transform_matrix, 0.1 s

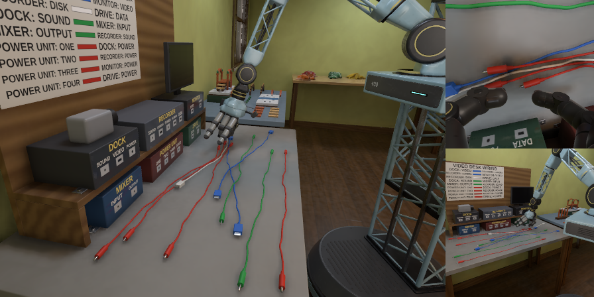R 693 -231 45, 28 1 -96, 51 85 15, 33, tips 0 -29 158, 30 123 159, 0 27 160, -30 123 159. Camera 847 884 421, -12 -93 -35, -99 12 2
matrix: -0.816 0.505 0.281 0.693 0.528 0.849 0.008 -0.231 -0.235 0.155 -0.960 0.045; gripper: 0.033; thumb: 0.000 -0.029 0.158; index: 0.030 0.123 0.159; middle: 0.000 0.027 0.160; ring: -0.030 0.123 0.159

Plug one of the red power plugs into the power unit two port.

matrix: -0.721 0.631 0.285 0.691 0.645 0.762 -0.056 -0.221 -0.252 0.144 -0.957 0.046; gripper: 0.034; thumb: 0.000 -0.030 0.158; index: 0.030 0.126 0.156; ring: -0.030 0.126 0.156
